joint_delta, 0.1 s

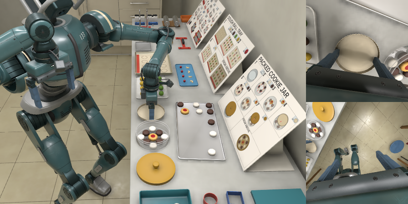R joints 127 57 -87 116 -55 110 -114, 324 -230 330, 0 0 -100, 0 -100 0, 110. L joints 72 52 -86 122 -105 88 -71, 368 191 23, 0 1 -100, 64 -77 -1, 101. Torso joints 337. Base. Camera 963 -610 821, -47 65 -60, 80 60 1

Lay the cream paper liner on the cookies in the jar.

L535498528509547538505501 B500500500
